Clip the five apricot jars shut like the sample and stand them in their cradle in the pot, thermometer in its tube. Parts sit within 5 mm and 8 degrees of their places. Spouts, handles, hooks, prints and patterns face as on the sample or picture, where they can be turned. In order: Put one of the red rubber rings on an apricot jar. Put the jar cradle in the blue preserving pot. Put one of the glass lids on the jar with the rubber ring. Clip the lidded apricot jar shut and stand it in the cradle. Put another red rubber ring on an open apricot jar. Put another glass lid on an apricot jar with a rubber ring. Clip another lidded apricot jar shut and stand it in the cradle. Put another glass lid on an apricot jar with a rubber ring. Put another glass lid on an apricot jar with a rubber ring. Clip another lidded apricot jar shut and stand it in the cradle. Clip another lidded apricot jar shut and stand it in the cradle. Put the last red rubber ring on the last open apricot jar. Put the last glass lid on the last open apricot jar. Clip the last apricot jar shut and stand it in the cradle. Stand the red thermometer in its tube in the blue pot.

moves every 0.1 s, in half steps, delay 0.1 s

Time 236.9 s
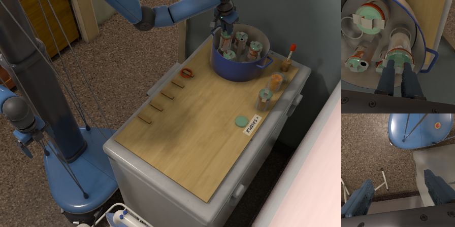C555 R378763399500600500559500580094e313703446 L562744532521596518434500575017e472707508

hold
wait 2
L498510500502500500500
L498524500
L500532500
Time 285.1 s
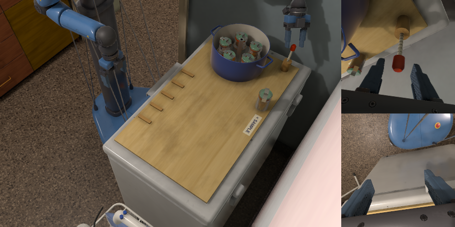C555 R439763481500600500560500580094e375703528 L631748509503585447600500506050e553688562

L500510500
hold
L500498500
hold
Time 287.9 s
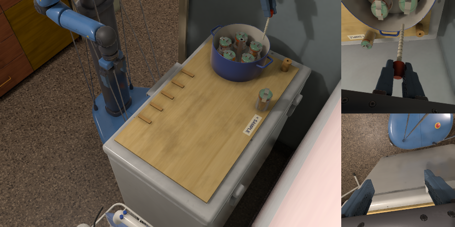C555 R439763481500600500560500580094e375703528 L596710517532585458580499559020e523712565

L413496519500460500500
L433500516500468502500
L456502511500480502500
L478502505500490500500
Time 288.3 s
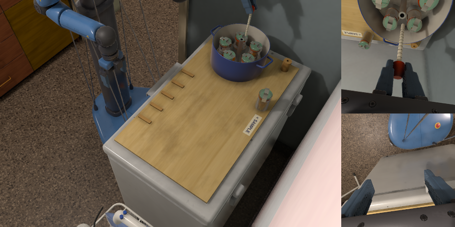C555 R439763481500600500560500580094e375703528 L579709521542585467562500578020e509718567

hold
hold
hold
L500514500
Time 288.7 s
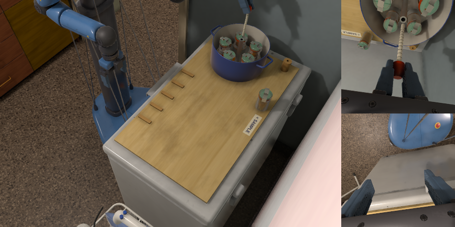C555 R439763481500600500560500580094e375703528 L578710521543585469560500580020e506718568

L498526500
L498526500
L500522500
L500520500
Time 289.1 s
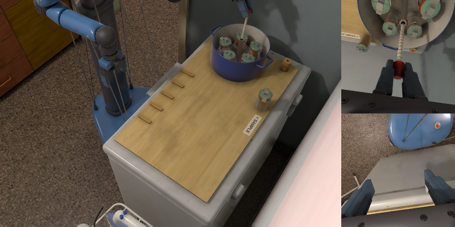C555 R439763481500600500560500580094e375703528 L577714521543585469560500580020e503719570

L500516500
L500508500
hold
hold
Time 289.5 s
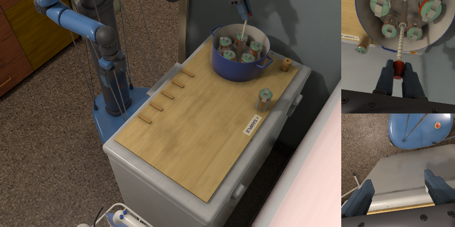C555 R439763481500600500560500580094e375703528 L577717521543585469560500580020e501720571

L500514500
L500532500
L500544500
L500552500
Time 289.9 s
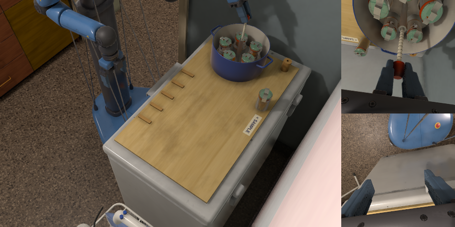C555 R439763481500600500560500580094e375703528 L577722521543585469560500580020e499720572

L500556500
L498556502
L498556502
L500556500
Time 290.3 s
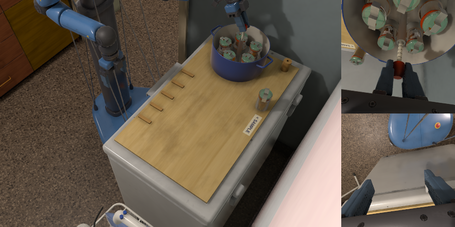C555 R439763481500600500560500580094e375703528 L577734521543585469560500580020e493722576

L500550500
L500540500
L500530500
L498520500
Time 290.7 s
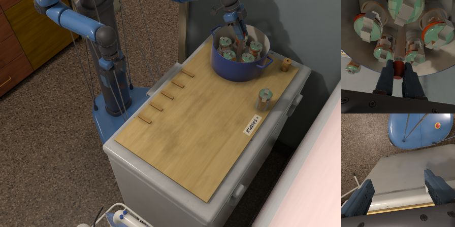C555 R439763481500600500560500580094e375703528 L578745521543585469560500580020e489722579

L498508500
L500502500
hold
hold
L500502500500500500524
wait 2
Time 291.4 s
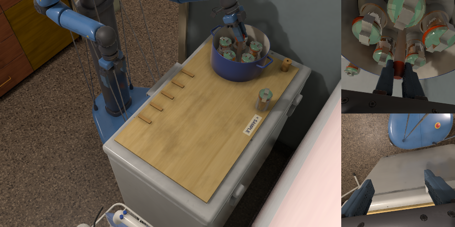C555 R439763481500600500560500580094e375703528 L577746521543584468560500580020e488722579

hold
hold
hold
hold
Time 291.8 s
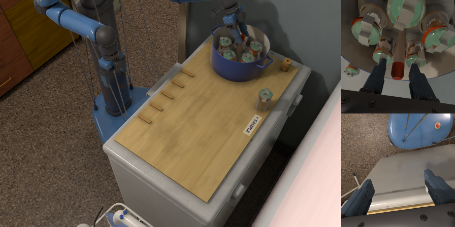C555 R439763481500600500560500580094e375703528 L577747521543585468560500580043e487722579

hold
L500480500500500500540
L498460502500500500540
L490442508498498498540
L478434515496498496540
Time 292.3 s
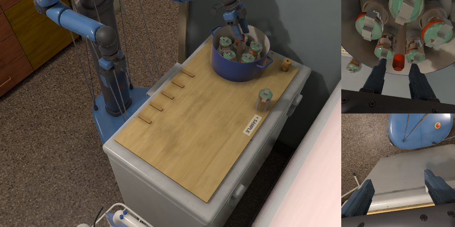C555 R439763481500600500560500580094e375703528 L577741522543584468560500580043e489722579

L455442529492496490540
L439460538490496486533
L445474534490496488500
L463484525494498492500
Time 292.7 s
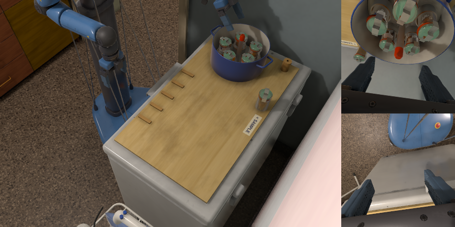C555 R439763481500600500560500580094e375703528 L567730528551579465557500582085e480722584

L484494512
L498500502
L502502498500500500500
hold
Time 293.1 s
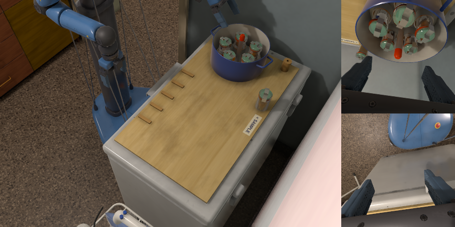C555 R439763481500600500560500580094e375703528 L563728530553577464557500582094e473721589

hold
hold
hold
hold
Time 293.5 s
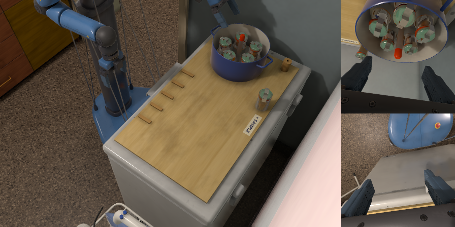C555 R439763481500600500560500580094e375703528 L563728530553577464557500582094e472721589

L512504486504502506460
L525510471508508512460
L540516449513514520460
L550520433521518527460
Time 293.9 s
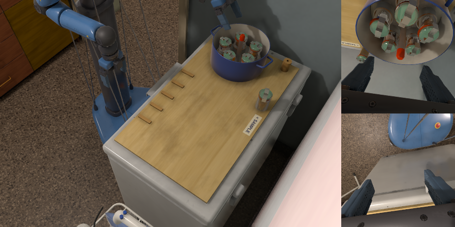C555 R439763481500600500560500580094e375703528 L567730526547581465560500580079e478722585

L556524424525520529464
L556532426525520527500
L548552439523516523500
L535568455518512517500
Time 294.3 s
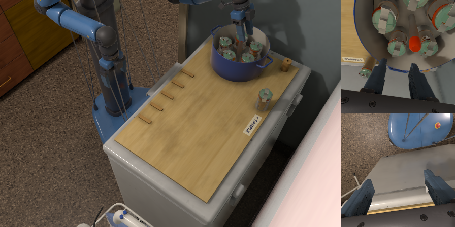C555 R439763480500600500560500580094e375703528 L579737510524594476571500570037e505719567

L521564475510508510500
L508548488504504504500
L502526498
L500508500500500500500
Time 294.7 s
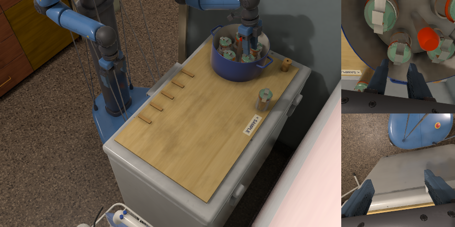C555 R439763481500600500560500580094e375703528 L583749505516597482575500566036e512715561

hold
hold
L500512500
L500524502
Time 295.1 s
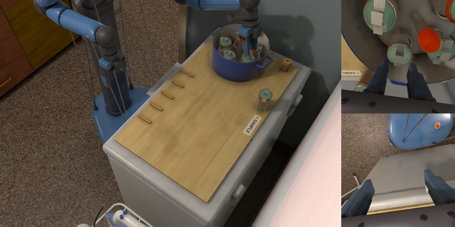C555 R439763481500600500560500580094e375703528 L583750505516597482575500566036e512715561

L500528502
L500524500
L500518500
L498514500
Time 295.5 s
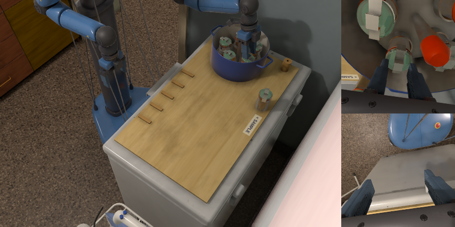C555 R439763481500600500560500580094e375703528 L583755505516597482575500567036e511716561

L500508500
hold
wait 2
L500500500500498500464
hold
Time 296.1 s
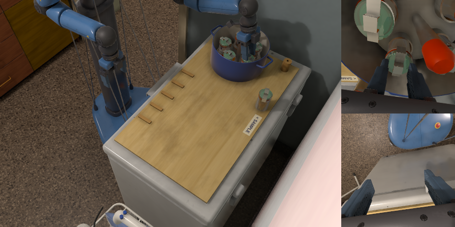C555 R439763481500600500560500580094e375703528 L583757505516597482575500567036e511716562

hold
hold
hold
hold
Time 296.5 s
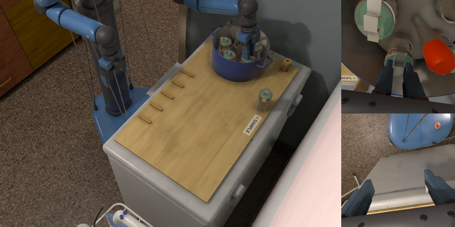C555 R439763481500600500560500580094e375703528 L583757505516597482574500567016e511716562

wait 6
L500496500
L502494502
L504494502
L504500502
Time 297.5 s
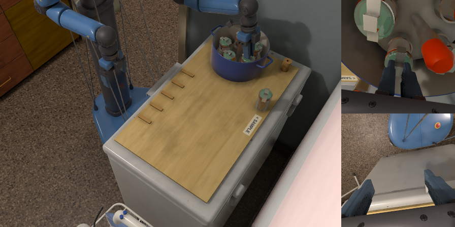C555 R439763481500600500560500580094e375703528 L584757505516597482574500567016e511716562

hold
hold
hold
L498500500500500500518
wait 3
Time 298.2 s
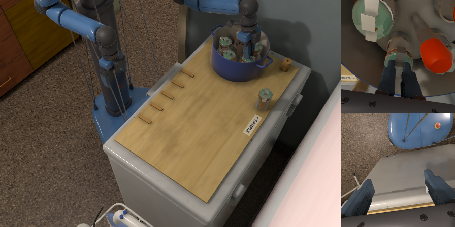C555 R439763481500600500560500580094e375703528 L584757505516597482574500567016e511716562

L500500500
hold
hold
hold
L498484502
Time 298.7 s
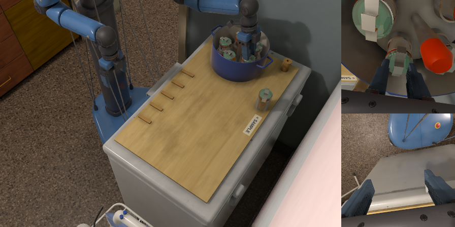C555 R439763481500600500560500580094e375703528 L584757505516597482574500567034e511716562

L494466502
L480450503
L464440509
L450448512500502500500
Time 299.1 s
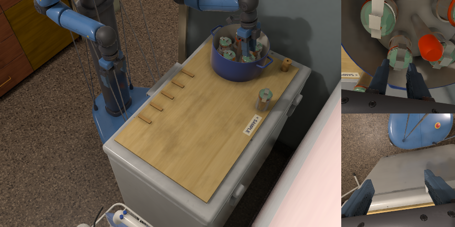C555 R439763481500600500560500580094e375703528 L582750505516597482574500567034e511716562

L440466514
L438500514
L444528512
L460534511
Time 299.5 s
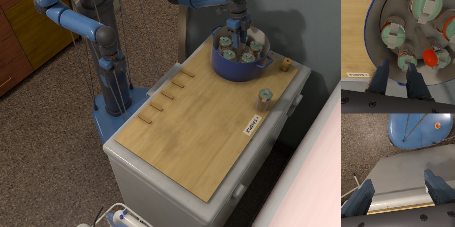C555 R439763481500600500560500580094e375703528 L570743508516597482575500567034e504719565

L474528507
L488516502
hold
L500500500
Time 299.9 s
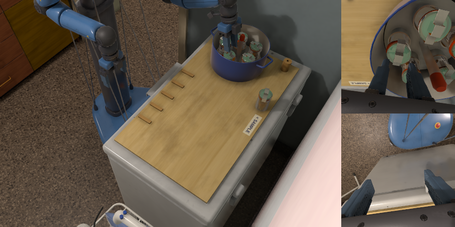C555 R439763481500600500560500580094e375703528 L563749510516597482575500567034e498720570

hold
L498502500
L498512502500502500500
L498522502500504500500
L500526500
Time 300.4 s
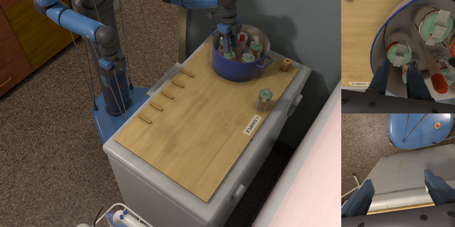C555 R439763481500600500560500580094e375703528 L563751510516597482575500566034e497721570

L500524500
L500520500
L500516500
hold
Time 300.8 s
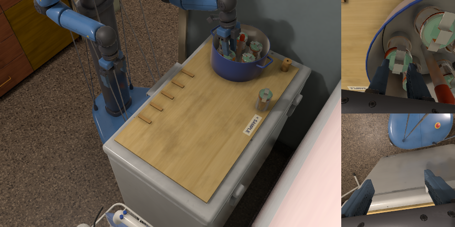C555 R439763481500600500560500580094e375703528 L563756510516597482576500565034e496721571

hold
hold
L498500500500500500466
hold
hold
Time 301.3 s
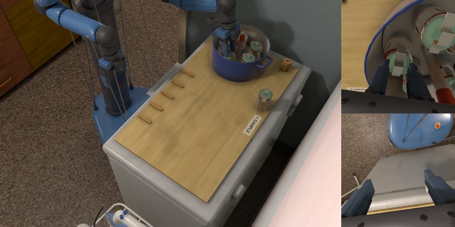C555 R439763481500600500560500580094e375703528 L563757510516597482576500565034e496721571

hold
hold
hold
hold
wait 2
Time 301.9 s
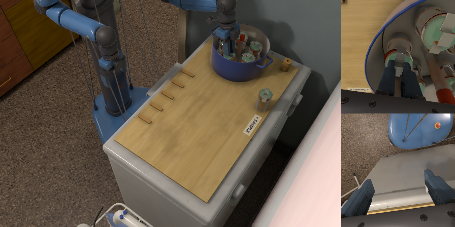C555 R439763481500600500560500580094e375703528 L563757510516597482576500565016e496721572

hold
L502498500
L504494500
hold
L502500500
hold
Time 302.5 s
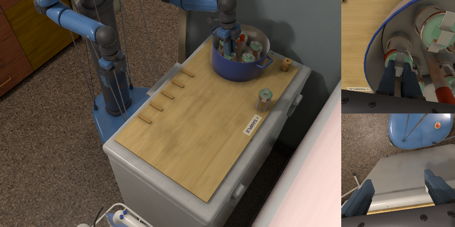C555 R439763481500600500560500580094e375703528 L563757510516597482576500565016e496721571

hold
L500500500
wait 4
L500500500500500500518
hold
hold
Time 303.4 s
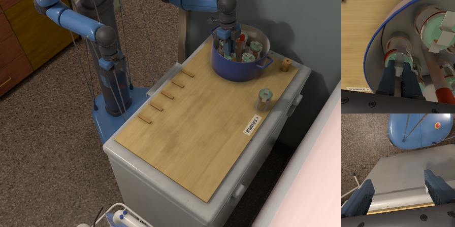C555 R439763481500600500560500580094e375703528 L563757510516597482576500565016e496721571

hold
hold
hold
hold
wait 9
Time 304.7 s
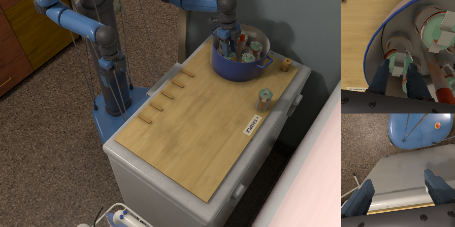C555 R439763481500600500560500580094e375703528 L564757510516597482576500565034e496721571

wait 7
L500480502
L500458502
L494436504
L486424512498498498500
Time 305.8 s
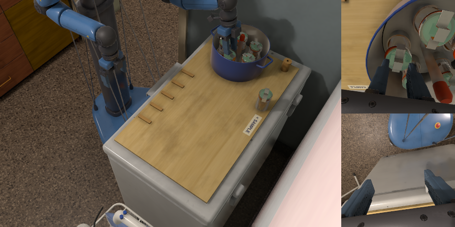C555 R439763481500600500560500580094e375703528 L563753510516597482576500565034e497721571

L465436533494496494500
L442456552492494492500
L432466562490494492500
L432472560490494492500
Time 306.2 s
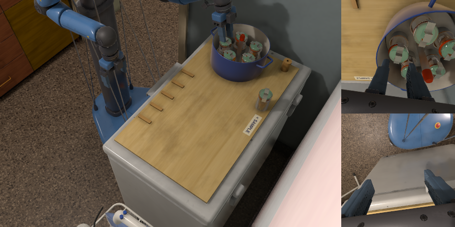C555 R439764480500600500560500580094e375703528 L556739517520596479574500567034e491722575

L447482548492496494500
L465488531496498496500
L486494514498498498500
L498500502
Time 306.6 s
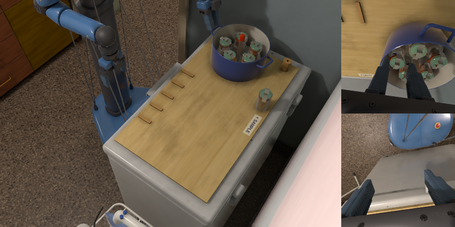C555 R439763481500600500560500580094e375703528 L544734527526593474572500570034e478722587

hold
hold
L498500502500500500540
L498500502500500500540
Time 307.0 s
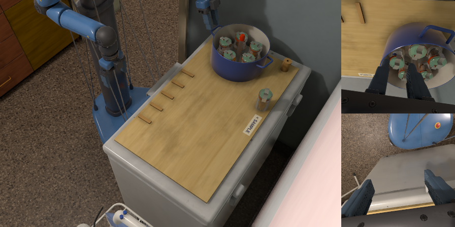C555 R439763480500600500560500580094e375703528 L544734528526593473571500570034e477722588

L500498500500500500540
L502500498500500500540
L500500500500500500540
L500500500500500500540
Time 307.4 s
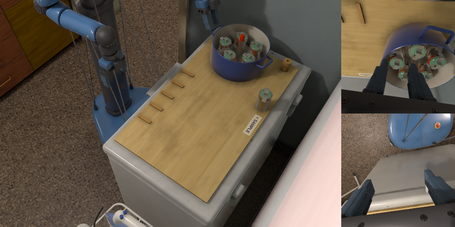C555 R439763481500600500560500580094e375703528 L544734528526593473571500570045e477722588

L500500500500500500534
hold
hold
hold
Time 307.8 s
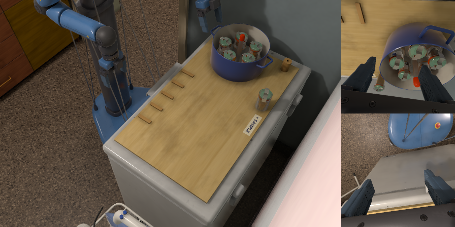C555 R439763481500600500560500580094e375703528 L544734528526593473571500570088e477721588

hold
hold
hold
hold
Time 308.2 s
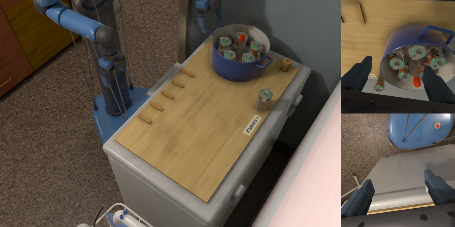C555 R439763481500600500560500580094e375703528 L544734528526593473571500570094e477721588

hold
hold
hold
hold
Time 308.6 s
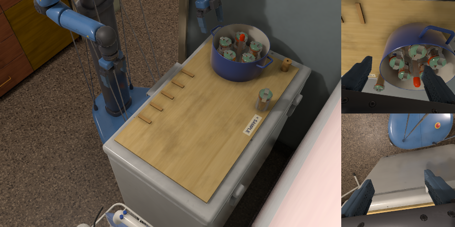C555 R439763481500600500560500580094e375703528 L544734528526593473571500570094e477721588

done
